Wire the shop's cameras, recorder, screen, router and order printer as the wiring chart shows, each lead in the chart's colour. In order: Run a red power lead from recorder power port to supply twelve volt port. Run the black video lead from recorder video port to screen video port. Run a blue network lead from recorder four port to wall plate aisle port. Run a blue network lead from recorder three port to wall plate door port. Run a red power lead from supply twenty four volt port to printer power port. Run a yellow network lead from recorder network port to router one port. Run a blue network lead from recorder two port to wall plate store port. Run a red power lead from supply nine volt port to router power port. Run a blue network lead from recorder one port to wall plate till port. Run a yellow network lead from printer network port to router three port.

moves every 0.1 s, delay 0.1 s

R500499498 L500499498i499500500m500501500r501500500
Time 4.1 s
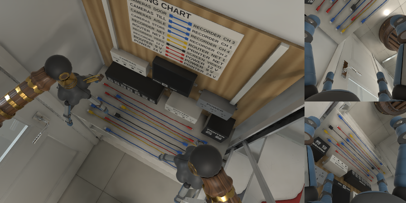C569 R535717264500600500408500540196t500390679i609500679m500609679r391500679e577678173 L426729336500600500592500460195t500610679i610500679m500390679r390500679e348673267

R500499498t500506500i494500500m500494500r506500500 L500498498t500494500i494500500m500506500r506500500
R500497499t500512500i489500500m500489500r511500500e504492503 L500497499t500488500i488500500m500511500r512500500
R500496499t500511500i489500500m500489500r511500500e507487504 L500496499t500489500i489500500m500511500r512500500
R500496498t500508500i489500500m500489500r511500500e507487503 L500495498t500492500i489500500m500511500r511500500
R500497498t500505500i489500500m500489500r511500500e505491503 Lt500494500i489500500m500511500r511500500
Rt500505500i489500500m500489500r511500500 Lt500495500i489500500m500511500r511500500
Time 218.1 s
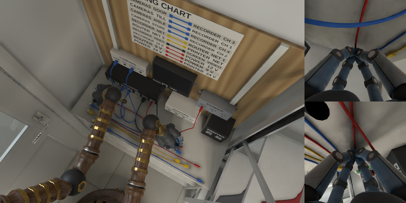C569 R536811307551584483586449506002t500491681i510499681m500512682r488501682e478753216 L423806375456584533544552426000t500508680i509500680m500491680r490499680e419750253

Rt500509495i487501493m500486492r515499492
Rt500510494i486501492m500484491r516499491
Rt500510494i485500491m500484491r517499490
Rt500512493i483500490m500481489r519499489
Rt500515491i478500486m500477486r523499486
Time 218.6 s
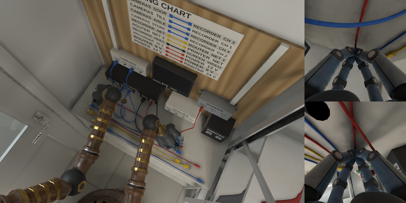C569 R536811307551584483586449506000t500491680i510500681m500511681r489501682e478753216 L423805375456584533544552426000t500508680i509500680m500491680r490499680e419750253

Rt500517489i474500483m500474483r526499483
R500498499t500519488i471500481m500471481r529499481
Rt500534478i452499465m500451464r548499464
R500498499t500535479m500449466r551499465
R500498499t500536478i451499463m500449464r552499464
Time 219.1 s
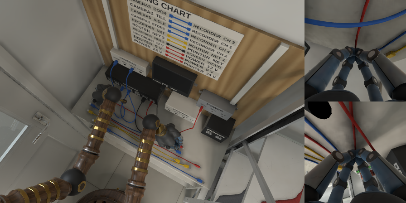C569 R536810307551584483586449506000t500493681i510501682m500510682r490501682e478753217 L423805375456584533544552426000t500508680i509500680m500491680r490499680e419750253

R500498499t500502498i496500496m499496496r505499497
R500498499t500502497r504499495
R500497499m499496495
R499494499
R498491500t500514492i479500488m500480488r520499488
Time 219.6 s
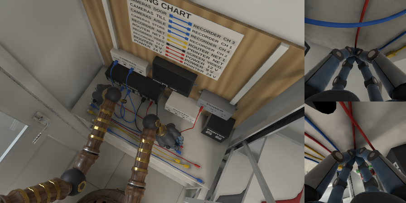C569 R536809307551584483586449506002t500490681i512500682m500512682r488501682e478753217 L423806375456584533544552426000t500507680i509500680m500491680r490499680e419750253

R498490500t500517490i474499484m500474484r526499484
R499491500t500517490i474499484r526499484
R500494499t500513492i479500488m499480488r521499487
R500497499t500510494i484500491m499484491r516500491
Rt500507495i488500493m499488493r512500493
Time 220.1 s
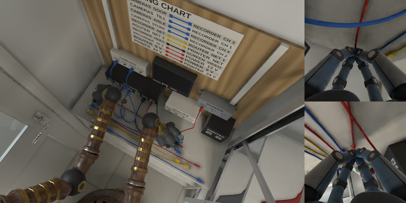C569 R535805308551584484586449506000t500492680i511501681m500510681r489501681e478752217 L423806375456584533544552426000t500507680i509500680m500491680r490499680e419750253

Rt500504497i492501495m498492495r508500495
Rt500504497i493501496m499493496r507500496
Ri492501495m499492495r509500495
R500500499499500500500r509500495
R502500499495500504500t500501498i496501496m499495496r505500496 L499504499
R504501499491500507500t500494499i504501498m499504498r497500497 L497509500500500499500
R503501500493500506500t500488499i510501499m499510498r491500498 L497510500
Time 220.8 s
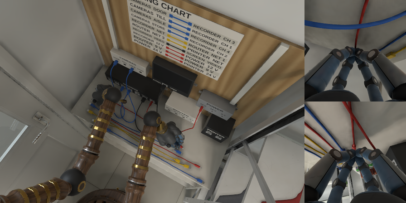C569 R536806308548585479588452508002t500490679i512501680m500512680r488501681e478751219 L423807375457584533544552426000t500508680i509500680m500491680r490499680e418750253

R501501499t500489500r491500499 L499508499
R500501498 L500504498
R500502498t500499500i502500500 L500502498i454500460m500547460r545501461
R500503499m501501501r499499500 Lt500476481i464500470m500537470r536501471
R500504499r501499500 Lt500494492i487500488m500513488r513501488
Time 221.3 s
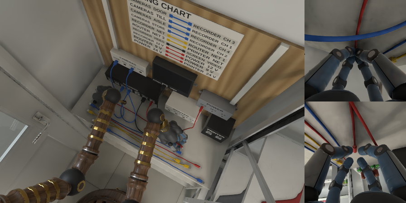C569 R536807308545586475589456510023t500479679i521502679m499521678r479501679e479749223 L423811375457584533544551426000t500508680i509500680m500491680r490499680e417751253

R500505499i500499500m501499500 Lt500512501i507500498m500493498r494501498
R500505499i499499500m500499500r501500500 Lt500511500i511499499m500489499r491500499
R499504499t500501500 L500499499497499501500t500511501i511498501r492500501
R499503498i499499500m500499500r501500500 L500499500494500502500t500504500i506499501m500494501
R500503498 L501499501493500502500
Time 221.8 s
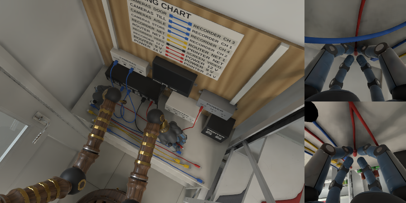C569 R536810308545586475589456510022t500480678i520501679m500521679r480500679e479749223 L423811375456585530544549425019t500520679i519500678m500482678r481500678e418750254

R500503499 L500500500493500502500t500499500
L500499500495500501500
L499499499
Rt500499501
hold
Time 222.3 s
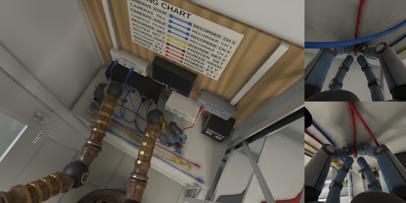C569 R536811308545586475589456510020t500481678i520500679m500520679r480500679e479749223 L423811375454586523543543421019t500519679i520500679m500481678r480500679e422746260

hold
R501500498 L501499499
R502500498t500502501i497500500m500497500r503500500 L502499499t500498500i498500500m500502500r503500500
Rt500504501i495500500m500495500r505500500 Lt500495500i496500500m500504500r505500500
R501500498t500504501i495500500m500495500r505500500 L500500498i495500500m500504500
R500500498t500505500i494500500m500494500r506500500 L500500498t500495500i495500500m500505500r505500500
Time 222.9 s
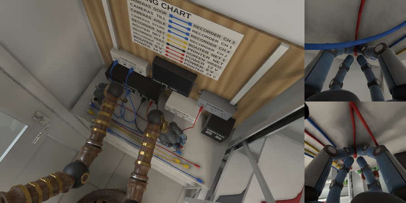C569 R537811307545586475589456510015t500484679i518500679m500518679r482500679e480749223 L423811375454586523543544421016t500517679i519500679m500482679r482500679e422746260

Rt500506500i494500500m500494500r506500500 Lt500495500i495500500m500505500r505500500
Rt500506499i494500499m500494499r506500499 Lt500495500i495500500m500505500r505500500
Rt500506499i499500499m500493499r507500499 Lt500495500i495500500m500505500r506500500
Rt500507499m500492500r508500500 Lt500494499i494500499m500506499r507500499
Rt500508499m500491500r509500500 Lt500494499i493500499m500507499r507500499
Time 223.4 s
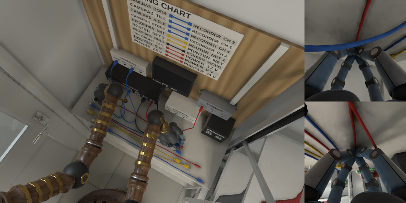C569 R537811307545586475589456510004t500489680i513501680m500512680r488500681e480749223 L423811375454586523543544421004t500511680i513500680m500487680r488500680e422746260

Rt500509499i497499499m500490498r511500498 Lt500492500i491500501m500509501r510500499
Rt500510494i488499495m499484493r517499493 Lt500491499i490500499m500510499
Rt500510493i487500494m499484492 Lt500488495i485500493m500516493r517501493
Rt500510493m499484493r517499492 Lt500476485i465500479m500537478r537501479
Lt500464475i450499463m501552462r553501461
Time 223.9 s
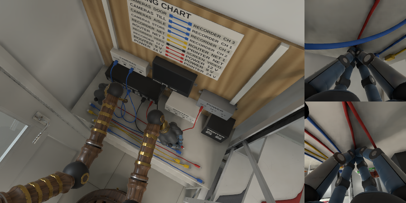C569 R537811307545586475589456510000t500491682i512499680m501510683r489501684e480749223 L424811375455586523543544421000t500509683i509501683m499490684r488499684e422746260

Lt500460471i446499456m501555456r558500454
Li447498457m501554457r556499455
L499501499t500464475i452498464m501548464r551499462
Lt500466477i454499467m501546467r548499465
Lt500469481i459499473m501541473r544499471
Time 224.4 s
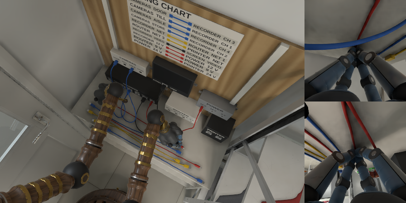C569 R537811307545586475589456510000t500491681i512499680m501509683r489501684e480749223 L423811375454586523543544421000t500509683i508501683m499492683r490501684e422746260

Lt500473484i465499478m501535478r538499477
Lt500477487i471499483m501529483r532499482
Lt500476486i470498482m501530482r533499480
Lt500475485i469498481m501532481r535498479
Lt500474484i468498480m501533480r536498478
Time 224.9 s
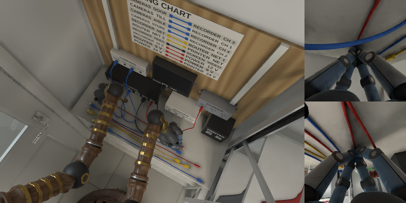C569 R537811307545586475589456510000t500491681i512499680m501509683r489501684e480749223 L424811375454586523543544421000t500510683i507502682m499492683r490502684e422746260

Lt500473484i466498479m501534479r538498477
Lt500472483i465498478m501535478r539498476
Lt500472484i466499479m501534479r538498477
Lt500477487i472499484m501528484r531498482
Lt500480490i477499488m501523488r526498487
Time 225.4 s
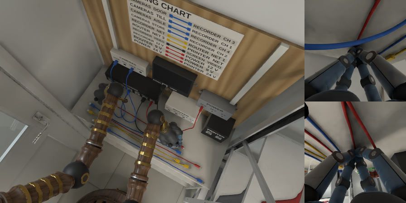C569 R537811307545586475589456510000t500491681i512499680m501509683r489501684e480749223 L424811375454586523543544421000t500511683i508501683m499492683r490502684e422746260

Lt500480489r526498486
Rt500505496i494501496m499490495r511499495 Lt500487492i485498492m501516492r519499490
R500500499t500493499i502501498m499506499r496499499 L499500499t500500495i500498496m501501496r500499497
R500499499t500491497i507501499m499513498r489499497 L499499499t500509497i505499494m501491495r490499497
Rt500491499i507501500m499510496r492500495 Lt500508497i513499496m501490496r492499495
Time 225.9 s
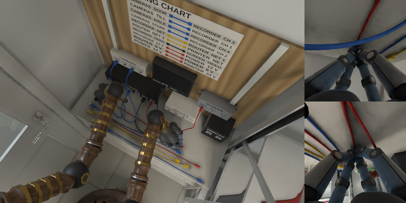C569 R537811307545586475589456510002t500489681i512499679m501510683r489500684e480749223 L424811375454586523543544421002t500512682i509501683m499490684r488501684e422746260

R499498499t500495499i506501501 L499498499i510499497m501492497
R499497498 L499497498i507499501
R500497498t500499500 L500497498m500498500
R500498499
L500498499
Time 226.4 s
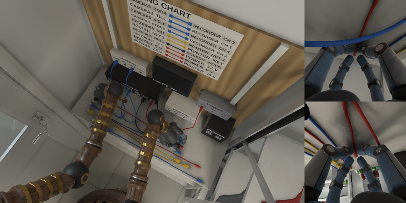C569 R537810307545586475589456510020t500480679i520500679m500519679r481500679e479749223 L423810375454586523543543421019t500520679i520500679m500481679r481500679e422746259

hold
hold
R501498498500496500500 L498499499500507500500
R501498497500493500500t500503500i497500500m500497500r503500500 L496498498500514500500t500496500i497500500m500503500r503500500
R501498497500495500500t500505500i495500500m500494500r506500500 L497498497501510500500t500494500i494500500m500505500r505500500
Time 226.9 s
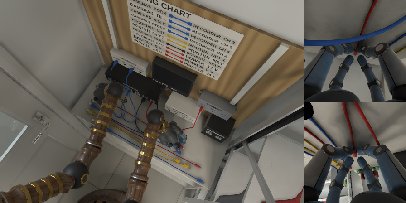C569 R537810307546586476589456513020t500480679i520500679m500520679r481500679e480749222 L423810375455586524539543419019t500520679i520500679m500481679r481500679e421747258

Rt500505500i495500500 Lt500494500m500505500r506500500
Rt500505500i495500500m500495499r505500499 Lt500498499i497500499m500502499r502500499
Rt500506497i490500495m500490495r510500495 L500500500t500493496i490500495m500510495r510500495
Rt500502500i498500500m500498500r501500500 Lt500499500i498500500m500502500r502500500
Lt500496498i494500497m500505497r506500497
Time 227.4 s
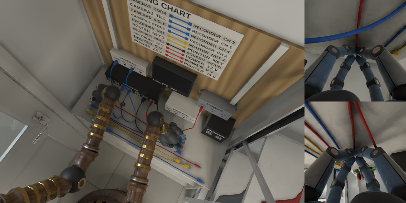C569 R537810307547586478588456517005t500488678i513500678m500512678r488500678e480750221 L423810375458586529532544416006t500512678i513500678m500487678r487500678e418750255

Lt500498499i497500498m500502498r503500498
Lt500500501i500500501m500500501r500500501
Lt500501501i501500501
hold
hold
R499500499 L500500499r501500499
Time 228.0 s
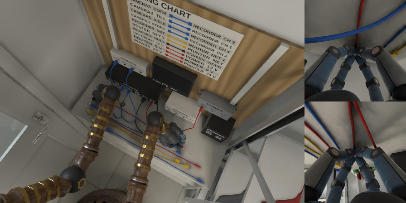C569 R537810307547586478588456517006t500487679i514500680m500513680r487500679e480750221 L423810375458586529532544416007t500513679i513500679m500487679r487500680e418750255

R499501499
R500501498 L500501499
R500501498 L500501499
R500501499 L499501499
hold
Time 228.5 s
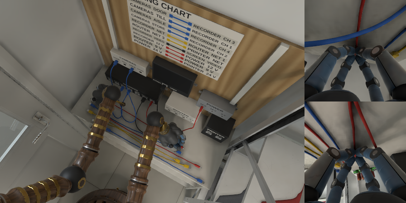C569 R537811307547586478588456517006t500487679i514500680m500513680r487500679e480750220 L423811375458586529532544416006t500513679i513500679m500487679r487500679e418750256

R500500499
L500500499
hold
hold
Lt500499500
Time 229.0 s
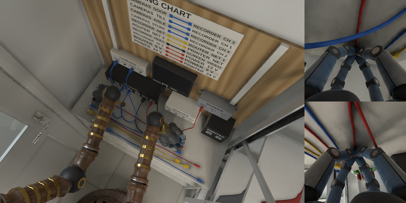C569 R537811307547586478588456517006t500487679i514500680m500513680r487500679e480750220 L423811375458586529532544416006t500513679i513500679m500487679r487500679e418750256

Rt500504499i496500499m500496499r504500499 Lt500497500i497500500m500504500r503500500
Rt500506499i494500499m500494499r506500499 Lt500494500i494500500m500506500r505500500
Ri494500499m500494499 Lm500507499r506500499
Rt500506499i492500500m500492501r508500500 Lt500496498i495500497m500506497r505500497
Rt500507499i491500500m500491499r509500500 Lt500487492i481500489m500520488r520500489
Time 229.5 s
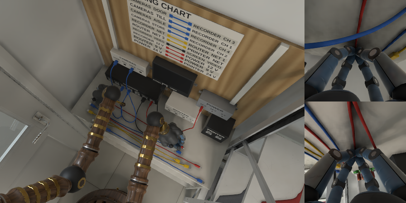C569 R537811307547586478588456517003t500490680i512500680m500512681r488500680e480750220 L423811375458586529532544416002t500510681i512500681m500488681r488500681e418750256

Rt500508500i490501499m500490498r511499499 Lt500480488i472500482m500529481r529500482
Rt500512496i485501493m500483492r517499493 Lt500482489i474499483r527500483
Rt500516489i475501487m500472486r527499486 Lt500483490i476499484m500525484r525500484
Rt500513491i480501490m500478489r522499489
Rt500511493i484502492m499483492r517500492
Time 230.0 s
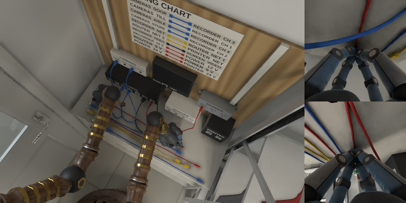C569 R537811307547586478588456517000t500491683i509498683m501510683r490500683e480750221 L423811375458586529532544416000t500508679i510501680m500490680r490500680e418750256

hold
hold
hold
hold
hold
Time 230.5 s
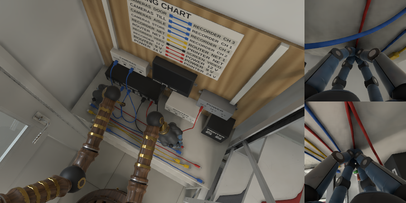C569 R537811307547586478588456517002t500490682i508498683m500510684r490500683e480750221 L423811375458586529532544416000t500508679i510501680m500490680r490499680e418750256

hold
Rt500510494i487501494m500484493r514500493 L500498498
R501500498501499500500t500502496i497502497m500494496r505500496
R500499497502498499500t500492498i509501498m500506497r493500497 L500498499
R500500497503497498500t500491498i514502498m500511497r488500497
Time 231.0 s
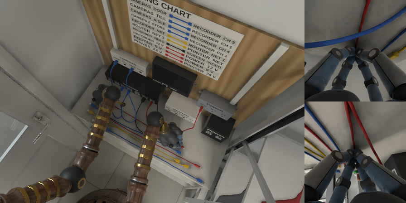C569 R537811307547586479588456517003t500489681i509498683m500511684r490500684e480751220 L423811375458586529532544416000t500508679i510501680m500490680r490499680e418750255

R500499497504497497500i514502499m500512498r488500498 L500497499
R500498497504497497500t500497499i507501498m500506497r494500498
R500497498504496497500m500501498 L500497499
R500497498503496498500i499500499 L500497499
R500498498503497498500 L500496499
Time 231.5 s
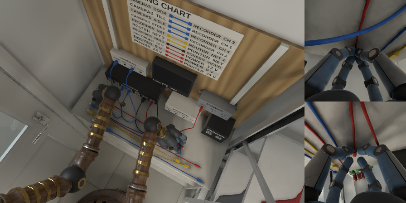C569 R537810307552585488585451519020t500480679i520500679m500520679r480500679e479754213 L423810375458586529532544416000t500508679i510501680m500490680r490499680e418750255

L500495499
R499499499501499499500
hold
L500499498
R500499499
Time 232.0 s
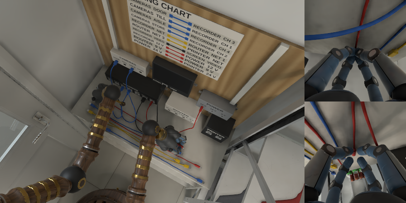C569 R537810307554584492583448520020t500480679i520500679m500520679r480500679e479756209 L423809375458586529532544416000t500508679i510501680m500490680r489499680e418750255

L500499499500501500500
R500500499500502500500 L499500499500502500500
R499502499500503500500 L499500499500504500500
R499502499 L499500499500505500500
R500501499 L499500499500504500500
R500500499 L499500499500504500500
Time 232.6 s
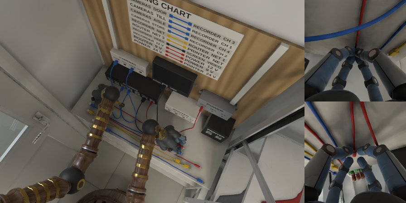C569 R537810307554584491584448518020t500480679i520500679m500520679r480500679e479756210 L423809375459586531527544414000t500508679i510501680m500490680r489499680e417751254

L499500499500504500500
L499500498500503500500
L500499499
hold
L500499499
